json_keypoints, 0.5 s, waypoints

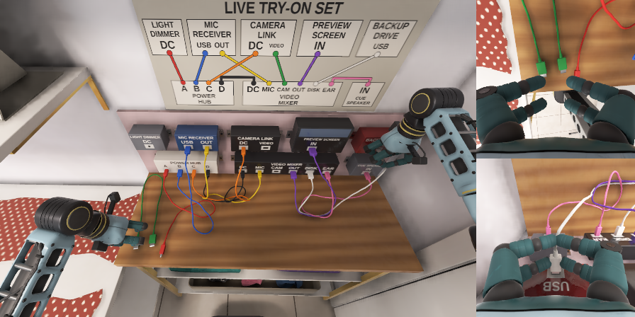R 535 -436 189, 5 0 -100, 2 100 0, 0, tips 19 -5 109, 19 7 110, -19 13 108, -19 -14 108. L 348 301 82, 17 -16 -97, -3 -99 16, 24, tips 19 21 110, 19 -20 109, -19 -20 109, -19 20 109. Base. Head 0 49. Camera 131 0 671, 66 0 -75, 0 -100 0
{"right": {"points": [529.8, -436.1, 308.8, 535.1, -445.7, 188.9, 535.4, -425.7, 189.0], "thumb": [18.6, -4.8, 109.3], "index": [18.6, 6.8, 109.6], "middle": [-18.6, 13.2, 108.2], "ring": [-18.6, -13.6, 108.2]}, "left": {"points": [327.8, 320.3, 199.1, 347.1, 279.3, 85.7, 348.4, 323.2, 78.8], "thumb": [18.6, 20.6, 109.6], "index": [18.6, -20.1, 109.3], "middle": [-18.6, -20.2, 109.1], "ring": [-18.6, 20.4, 108.8]}, "base": [0.0, 0.0, 0.000], "head": [0.001, 0.848]}

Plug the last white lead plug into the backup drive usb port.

{"right": {"points": [535.8, -435.6, 308.2, 541.9, -446.0, 188.4, 542.2, -426.0, 188.4], "thumb": [18.6, 5.9, 100.2], "index": [18.6, -9.7, 95.3], "middle": [-18.6, -1.6, 97.4], "ring": [-18.6, 1.2, 97.5]}, "left": {"points": [327.8, 320.5, 199.0, 347.0, 279.4, 85.7, 348.3, 323.2, 78.8], "thumb": [18.6, 21.1, 109.0], "index": [18.6, -20.1, 109.4], "middle": [-18.6, -20.0, 109.1], "ring": [-18.6, 20.4, 108.7]}, "base": [0.0, 0.1, 0.000]}
